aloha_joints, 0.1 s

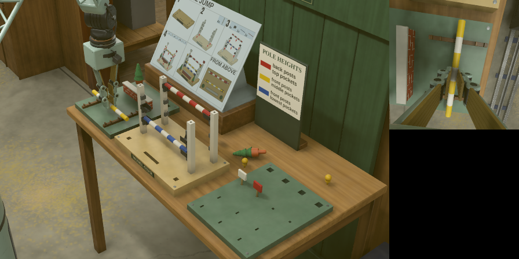R joints -36 58 92 0 29 -55, 720 501 843, 0 1 -100, -100 0 0, 14. Torso joints 237. Camera -106 -1128 1938, 50 66 -56, 80 -60 -1
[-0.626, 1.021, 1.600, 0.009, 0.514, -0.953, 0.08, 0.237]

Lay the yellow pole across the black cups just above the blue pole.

[-0.622, 0.988, 1.621, 0.009, 0.528, -0.958, 0.00, 0.237]
